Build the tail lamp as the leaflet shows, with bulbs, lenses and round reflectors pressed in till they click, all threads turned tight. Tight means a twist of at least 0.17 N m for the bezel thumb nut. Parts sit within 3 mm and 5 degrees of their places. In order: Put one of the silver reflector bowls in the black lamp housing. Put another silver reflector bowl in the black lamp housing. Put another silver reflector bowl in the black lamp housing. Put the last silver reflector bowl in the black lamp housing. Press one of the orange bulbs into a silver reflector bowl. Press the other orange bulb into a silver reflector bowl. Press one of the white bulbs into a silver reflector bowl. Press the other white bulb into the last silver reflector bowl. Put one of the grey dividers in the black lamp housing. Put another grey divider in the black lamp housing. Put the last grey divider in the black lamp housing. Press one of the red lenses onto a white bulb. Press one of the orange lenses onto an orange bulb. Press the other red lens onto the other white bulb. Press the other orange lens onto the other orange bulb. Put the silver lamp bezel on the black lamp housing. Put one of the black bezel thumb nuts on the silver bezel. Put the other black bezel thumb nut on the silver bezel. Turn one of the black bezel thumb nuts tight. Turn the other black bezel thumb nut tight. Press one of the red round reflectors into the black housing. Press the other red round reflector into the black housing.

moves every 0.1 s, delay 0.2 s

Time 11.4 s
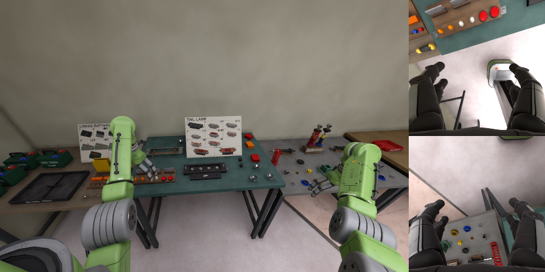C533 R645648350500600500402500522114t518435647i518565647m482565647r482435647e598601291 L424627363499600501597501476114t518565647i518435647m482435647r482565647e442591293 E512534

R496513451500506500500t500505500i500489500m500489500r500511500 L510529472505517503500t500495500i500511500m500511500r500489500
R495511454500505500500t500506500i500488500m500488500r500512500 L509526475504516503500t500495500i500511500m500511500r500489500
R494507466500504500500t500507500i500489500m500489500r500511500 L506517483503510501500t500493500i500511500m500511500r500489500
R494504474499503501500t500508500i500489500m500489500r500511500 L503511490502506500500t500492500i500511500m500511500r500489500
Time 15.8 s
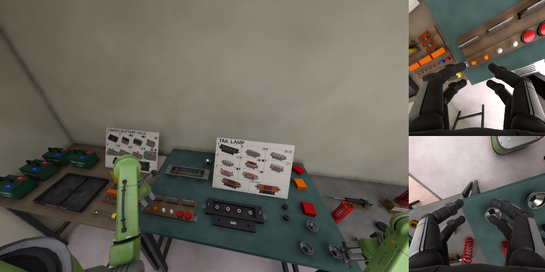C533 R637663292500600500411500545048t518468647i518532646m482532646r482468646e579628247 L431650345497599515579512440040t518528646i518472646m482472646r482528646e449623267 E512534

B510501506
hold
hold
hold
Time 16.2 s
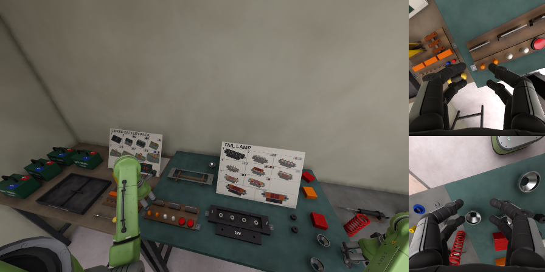C534 R637663291500600500411500545048t518468647i518532646m482532646r482468646e578628249 L431650345497599515579512440040t518528646i518472646m482472646r482528646e449623268 E512534

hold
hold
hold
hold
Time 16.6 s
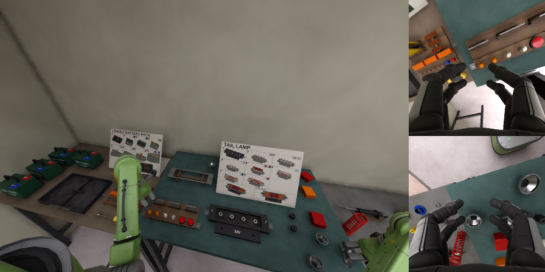C533 R637663293500600500411500545048t518468647i518532646m482532646r482468646e579629251 L431649346496599515579512440040t518528646i518472646m482472646r482528646e449623270 E512534

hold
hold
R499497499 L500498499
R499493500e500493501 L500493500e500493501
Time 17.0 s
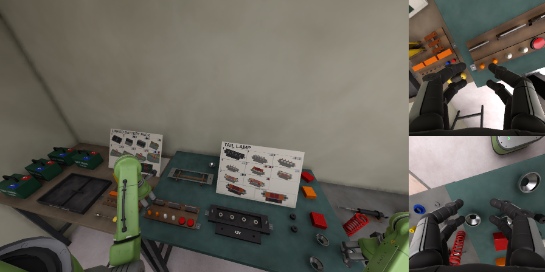C533 R637663292500600500411500545048t518468647i518532646m482532646r482468646e579628250 L431650346496599515579512440040t518528646i518472646m482472646r482528646e449623270 E512534

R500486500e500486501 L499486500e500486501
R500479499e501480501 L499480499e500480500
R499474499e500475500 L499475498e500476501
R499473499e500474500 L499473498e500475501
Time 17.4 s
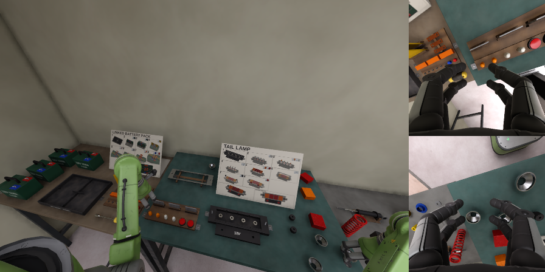C533 R637663292500600500411500545048t518468647i518532646m482532646r482468646e579629251 L431649346496599515579512440040t518528646i518472646m482472646r482528646e449623270 E512534

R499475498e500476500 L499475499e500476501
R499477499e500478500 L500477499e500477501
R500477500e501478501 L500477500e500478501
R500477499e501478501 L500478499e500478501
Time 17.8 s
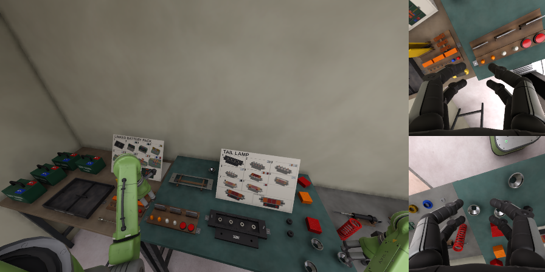C533 R637662292500600500411500545048t518468647i518532646m482532646r482468646e579628251 L431648346496599515579512440040t518528646i518472646m482472646r482528646e449623270 E512534

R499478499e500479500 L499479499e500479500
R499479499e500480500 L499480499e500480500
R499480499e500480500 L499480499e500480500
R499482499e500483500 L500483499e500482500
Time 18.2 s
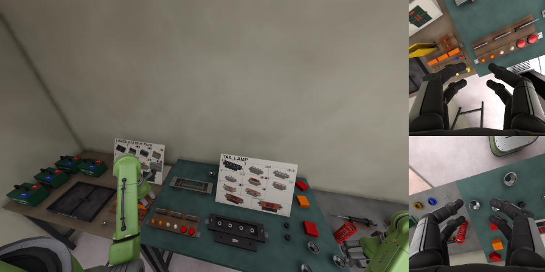C533 R637662292500600500411500545048t518468647i518532646m482532646r482468646e579628251 L431648346496599515579512440040t518528646i518472646m482472646r482528646e448623270 E512534

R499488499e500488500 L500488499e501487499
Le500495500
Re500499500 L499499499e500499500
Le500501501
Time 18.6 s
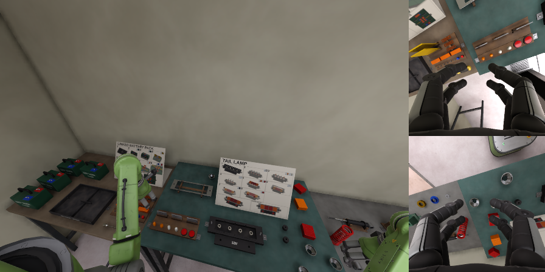C533 R637662293500600500411500545048t518468647i518532646m482532646r482468646e579628251 L431649346496599515579512440040t518528646i518472646m482472646r482528646e449622270 E512534

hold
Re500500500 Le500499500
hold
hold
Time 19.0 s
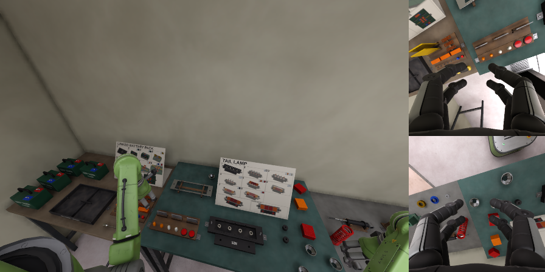C533 R637662292500600500411500545048t518468647i518532646m482532646r482468646e578627250 L431649346496599515579512440040t518528646i518472646m482472646r482528646e449622270 E512534

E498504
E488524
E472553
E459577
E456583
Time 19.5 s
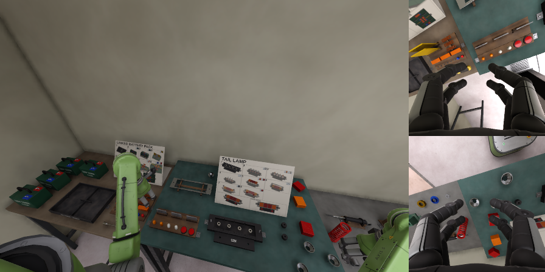C535 R636662294500600500410500544048t518468647i518532646m482532646r482468646e578627252 L429648345496599515580512441040t518528646i518472646m482472646r482528646e448621269 E512535

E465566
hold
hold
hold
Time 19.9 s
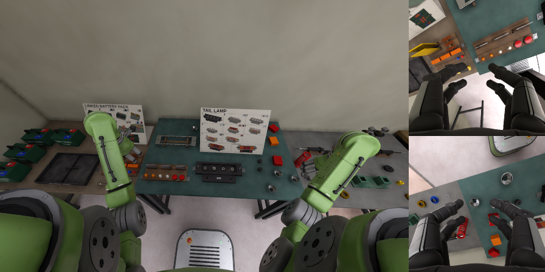C553 R623656321500600500404500528048t518468647i518532646m482532646r482468646e573621269 L411642336494599514589512455040t518528646i518472646m482472646r482528646e442615264 E502554

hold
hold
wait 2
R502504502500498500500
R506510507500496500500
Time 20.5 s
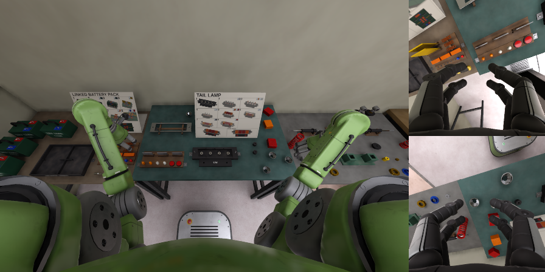C557 R620655326500600500403500525048t518468647i518532646m482532646r482468646e572620272 L408641334493599514590512458040t518528646i518472646m482472646r482528646e441614263 E500557

R510519513500493500500e507502508
R513526518500491500500
R515532521501489500500
R516535521501488499500
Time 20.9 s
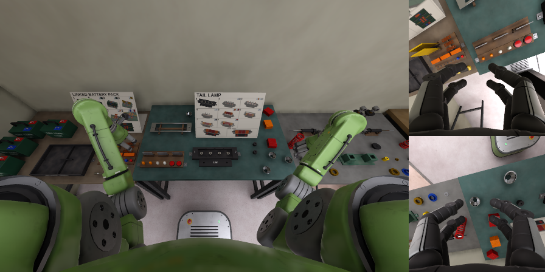C557 R623660329500600499402500519048t518468647i518532646m482532646r482468646e574621275 L408641334493599514590512458040t518528646i518472646m482472646r482528646e441614264 E500557

R512530516501490499500
R507522510501493499500
R502514503501496499500
R500507500
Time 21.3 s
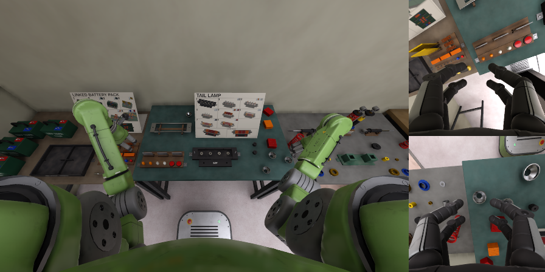C557 R629674337499600499400499503048t518468647i518532646m482532646r482468646e579623281 L407642334493599514590512458040t518528646i518472646m482472646r482528646e441614263 E500557

R499502499
hold
hold
hold
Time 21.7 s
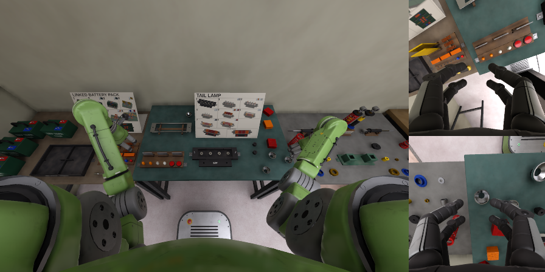C557 R630679339500600500400500499048t518468647i518532646m482532646r482468646e579624281 L408642334493599514590512458040t518528646i518472646m482472646r482528646e441614263 E500557

hold
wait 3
R498505498
R496513497
R493525496
